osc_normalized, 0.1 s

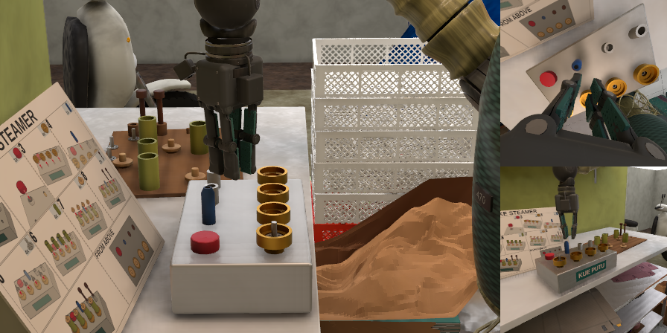R 590 21 175, 0 0 -100, -81 -59 0, 19. Camera 732 1112 581, -14 -92 -35, -99 16 -2

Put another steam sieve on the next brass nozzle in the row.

[0.058, -0.165, -0.002, 0.000, 0.000, 0.000, 0.60]
